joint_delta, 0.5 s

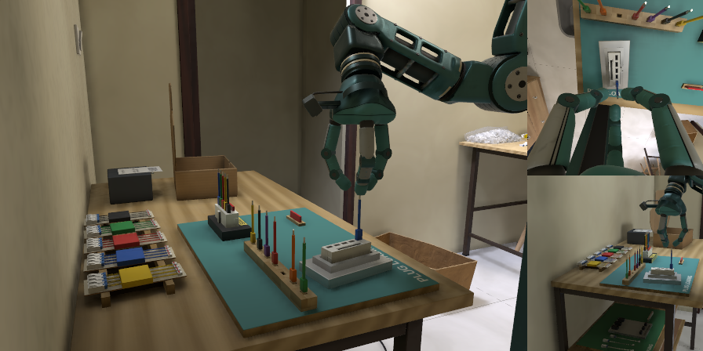R joints 21 7 109 43 -109 109, 414 -54 154, 0 0 -100, -39 -92 0, 22, tips 0 -20 153, 17 10 152, -17 10 153. Torso joints 800. Base. Camera 779 470 302, -36 -91 -21, -93 37 -1

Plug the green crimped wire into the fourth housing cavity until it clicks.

R389661234493516359501t500499500i500500500m500500500
